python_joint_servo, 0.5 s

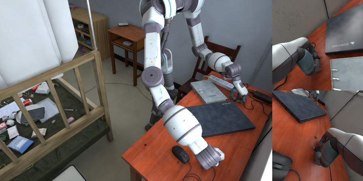R joints 52 44 -46 42 102 -72 -95, 694 -519 407, 0 0 -100, 30 95 0, 12, tips 24 36 133, 26 81 134, 8 54 93. L joints 19 21 -30 103 8 -67 26, 609 99 405, 0 1 -100, -99 15 0, 0, tips 25 -45 131, 27 -72 132, 8 -54 86. Torso joints 563. Base. Camera 728 -1124 1323, -53 55 -64, 72 69 -1
right.servo_j([0.914, 0.776, -0.802, 0.734, 1.776, -1.264, -1.661])
right.gripper.move(0.012)
right.move_thumb(0.024, 0.036, 0.133)
right.move_index(0.026, 0.081, 0.134)
right.move_middle(0.008, 0.054, 0.093)
left.servo_j([0.329, 0.365, -0.529, 1.797, 0.138, -1.176, 0.454])
left.gripper.move(0.000)
left.move_thumb(0.025, -0.045, 0.131)
left.move_index(0.027, -0.072, 0.132)
left.move_middle(0.008, -0.054, 0.086)
torso.move(0.563)
base.move(0.000, 0.000, 0.000)

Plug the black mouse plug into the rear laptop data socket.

right.servo_j([0.915, 0.774, -0.803, 0.730, 1.773, -1.262, -1.664])
right.gripper.move(0.004)
right.move_thumb(0.024, 0.041, 0.133)
right.move_index(0.027, 0.074, 0.135)
left.servo_j([0.330, 0.365, -0.530, 1.793, 0.138, -1.175, 0.453])
left.move_thumb(0.026, -0.052, 0.129)
left.move_index(0.029, -0.065, 0.131)
left.move_middle(0.008, -0.055, 0.080)
